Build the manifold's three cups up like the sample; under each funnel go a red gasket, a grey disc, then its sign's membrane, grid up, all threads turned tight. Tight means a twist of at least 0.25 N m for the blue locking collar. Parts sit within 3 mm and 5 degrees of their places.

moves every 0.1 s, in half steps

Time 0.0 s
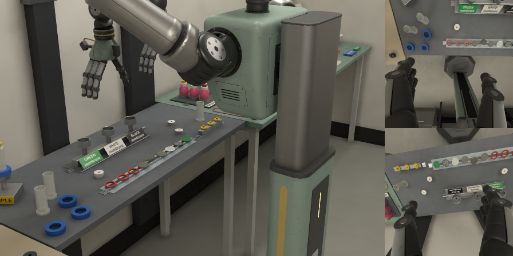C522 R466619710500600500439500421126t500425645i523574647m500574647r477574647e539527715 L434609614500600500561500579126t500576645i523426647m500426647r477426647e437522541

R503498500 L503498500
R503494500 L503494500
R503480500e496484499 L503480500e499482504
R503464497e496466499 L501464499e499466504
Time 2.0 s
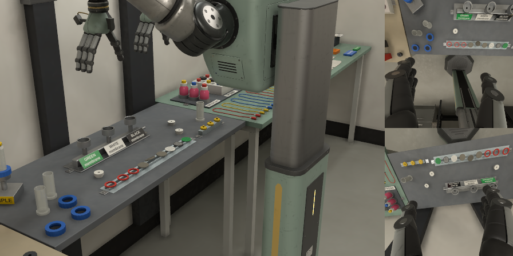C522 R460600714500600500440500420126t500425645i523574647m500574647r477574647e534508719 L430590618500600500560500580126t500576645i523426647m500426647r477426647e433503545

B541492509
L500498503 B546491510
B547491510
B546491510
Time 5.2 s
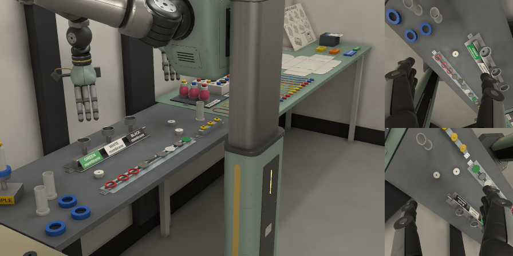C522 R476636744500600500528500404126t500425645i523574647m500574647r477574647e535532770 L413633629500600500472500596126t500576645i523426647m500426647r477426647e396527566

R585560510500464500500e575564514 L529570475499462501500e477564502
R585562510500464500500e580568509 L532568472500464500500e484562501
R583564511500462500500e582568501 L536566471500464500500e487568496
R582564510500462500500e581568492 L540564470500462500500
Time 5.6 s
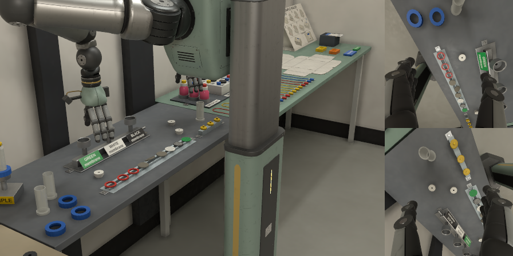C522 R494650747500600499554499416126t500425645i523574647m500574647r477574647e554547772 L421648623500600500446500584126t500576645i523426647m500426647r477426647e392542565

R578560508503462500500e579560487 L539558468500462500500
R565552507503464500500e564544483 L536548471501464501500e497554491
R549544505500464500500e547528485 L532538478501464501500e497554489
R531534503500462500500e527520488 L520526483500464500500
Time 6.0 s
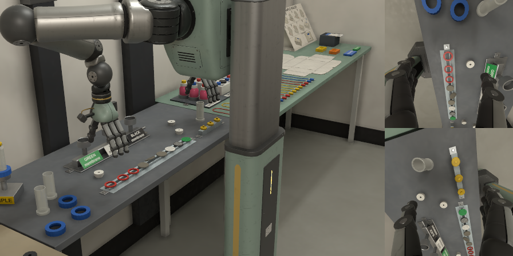C522 R507662748500600500575500434126t500425645i523574647m500574647r477574647e569557769 L428658618500600500424500565126t500576645i523426647m500426647r477426647e391554564

R518522502500464500500 L512516489500466500500
R508510500500478500500 L506508494500478500500
L503502497
hold
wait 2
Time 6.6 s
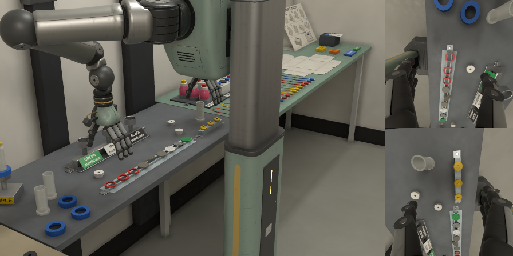C522 R509664749500600500584500445126t500425645i523574647m500574647r477574647e571559768 L429660617500600500416500555126t500576645i523426647m500426647r477426647e391556564

hold
R500498497 L501498499
hold
L501498496
R503498497
L501498499
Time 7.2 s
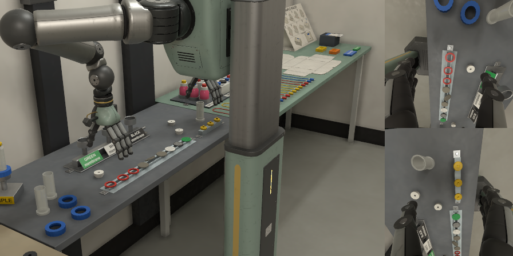C522 R509664749500600500584500445126t500425645i523574647m500574647r477574647e571559768 L429660617500600500416500555126t500576645i523426647m500426647r477426647e391556563

hold
Ri500505498r500505498
Ri500514493r500514493
Ri500523487r500523487
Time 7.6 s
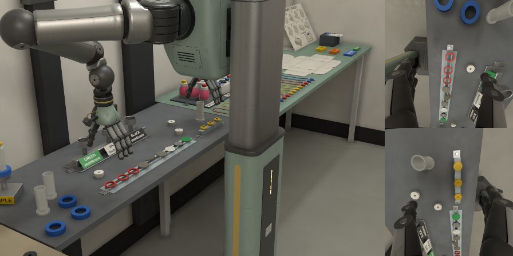C522 R509664749500600500584500445126t500425645i523582643m500574647r477582643e571559768 L429660617500600500416500555126t500576645i523426647m500426647r477426647e391556564

hold
Ri500513491r500513491
Ri500509493r500509493
hold
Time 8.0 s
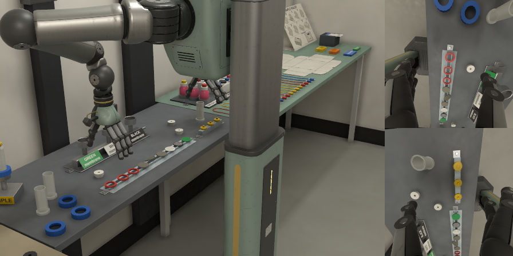C522 R509664749500600500584500445126t500424645i523600631m500574647r477600631e571559768 L429660617500600500416500555126t500576645i523426647m500426647r477426647e391556564

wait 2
Li500495498r500495498
Li500487494r500487494
Li500477487r500477487
hold
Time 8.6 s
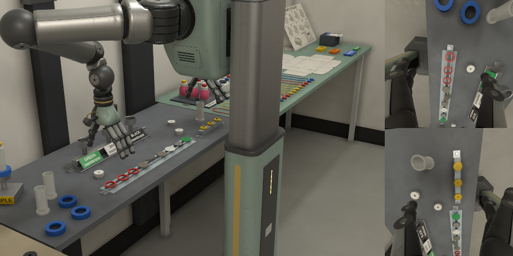C522 R509664749500600500584500445126t500424645i523602629m500574647r477602629e571559768 L429660617500600500416500555126t500576645i523414641m500426647r477414641e391556564

Li500484489r500484489
Li500491492r500491492
hold
hold
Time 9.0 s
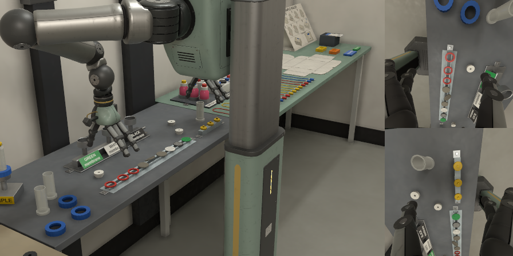C522 R509664749500600500584500445126t500424645i523602629m500574647r477602629e571559768 L429660617500600500416500555126t500576645i523399630m500426647r477399630e391556564

Rt500502500m500499500 L501516499t500498500i500498499m500502500r500498499
Rt500505500m500495500 L500536500t500495500m500505500
R501498499t500508500m500492500 L501556501t500492500m500508500e501548504
Rt500510500m500490500 L501570501t500490500m500510500e504560504
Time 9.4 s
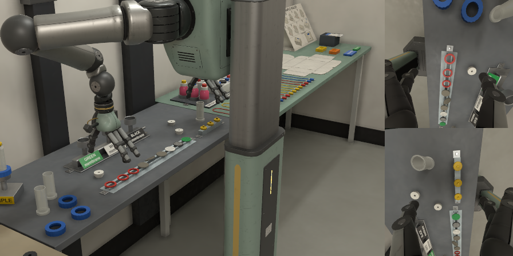C522 R509664749500600500584500445122t500429645i523602629m500569647r477602629e571558768 L429667618500600500416500555122t500571645i523397629m500431647r477397629e391561565

Rt500510500m500490500 L501584501t500489500m500511500
Rt500509500m500489500 L500590503t500491500m500511500
Rt500507499m500489499 L500582503501502501500t500493500m500511500
Rt500506499m500489499 L501564501t500494500m500511500
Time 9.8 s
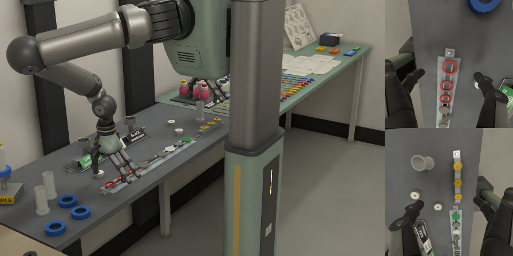C522 R509664749500600500584500445098t500440646i523602629m500556647r477602629e571559768 L429686619500600500417500555098t500560646i523397629m500445647r477397629e392574568

Rt500506500m500490500 L501544501t500494500m500511500
Rt500507500m500489497 L500530500500500500500t500493499m500511496
Rt500508500m500494500 L501514499t500492499m500511491e504514499
Rt500509500m500495497 L501502499t500492499m500511487
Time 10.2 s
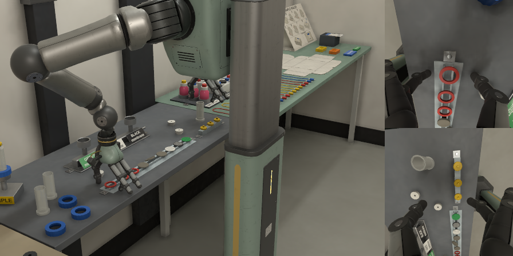C522 R509664749500600500584500445079t500447645i523602629m500543645r477602629e571558768 L429693619500600500417500555076t500553645i523397629m500459643r477397629e393579569

Rt500509498 Lt500492498m500504493
Rt500507496m500499499 Lt500491495m500504493
Rt500506500i500499501m500486497r500499501 Lt500491492
Rt500497501i500500499m500500499r500500499 Lt500490489
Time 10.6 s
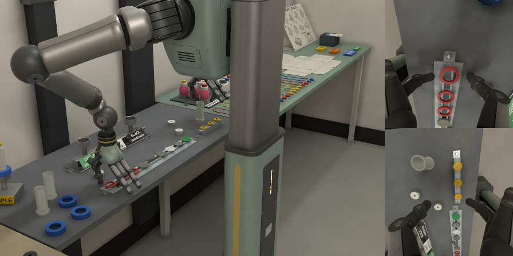C522 R509664749500600500584500445066t500455643i523602630m500539643r477602630e571558768 L429693619500600500417500555059t500543641i523397629m500466633r477397629e393579568

Rt500499501 Lt500495493
Rt500503499m500503500 Lt500497495
Rt500517498i500500499m500482496r500500499 Lt500498496
Rt500502497i500504497m500502500r500504497 Lt500498499m500502500
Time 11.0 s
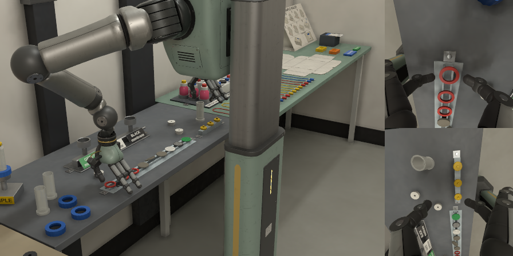C522 R509664749500600500584500445059t500458644i523598633m500535642r477598633e571558768 L429693619500600500417500555051t500536632i523397629m500467632r477397629e393579568

Rt500499498i500502498r500502498 L500498500t500497502i500502502m500508498r500502502
Rt500495498i500505496r500505496 L501496501t500501501i500501500m500499500r500501500
Lt500501499m500498500
Lt500500497i500499499r500499499
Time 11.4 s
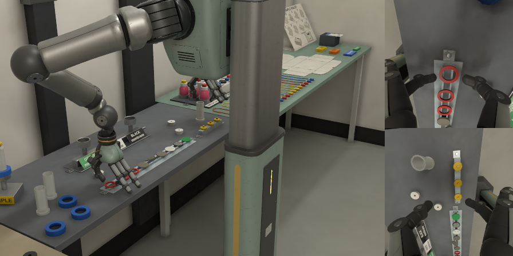C522 R509664749500600500584500445064t500458641i523600632m500540642r477600632e571558768 L429693620500600500417500555048t500535632i523400632m500469632r477400632e393579568

Ri500503497r500503497 Lt500500498i500496496r500496496
Li500496496r500496496
Ri500502498r500502498 L500502497t500498498i500497497m500503499r500497497
Ri500503497r500503497 L500508497t500494498m500506499
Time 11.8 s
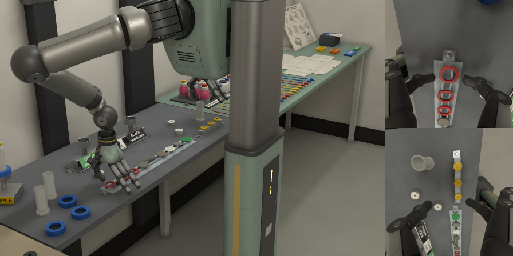C522 R509664749500600500584500445065t500458641i523600632m500541642r477600632e571558768 L429693620500600500417500555048t500534630i523401632m500468631r477401632e393579568

L500510497t500491499m500509499
L501506499t500499499m500501499
Lt500496499i500498498m500506498r500498498
Lt500497500i500497497m500502500r500497497
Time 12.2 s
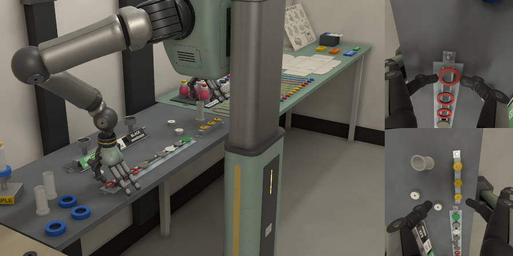C522 R509664749500600500584500445065t500458641i523600631m500541642r477600631e571558768 L429695620500600500417500555036t500529628i523401633m500475630r477401632e393580569

Lt500495501m500504501
Lt500499501m500500501
Lt500500499m500503499
Lt500499498i500499499m500506497r500499499
